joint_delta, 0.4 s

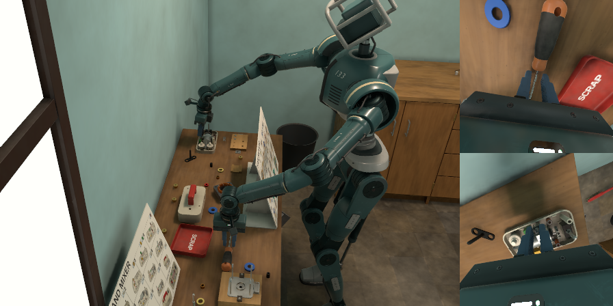R joints 70 28 -96 39 -95 60 -147, 616 -331 56, 13 -6 -99, -32 -95 1, 13. L joints 65 42 -93 54 -94 63 94, 535 371 30, 0 -1 -100, 98 -18 0, 21. Torso joints 476. Base. Camera 654 1619 1275, -8 -82 -56, -100 8 2

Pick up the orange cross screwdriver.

R553591490684491569585500 L485487501478501484490500 B500500500
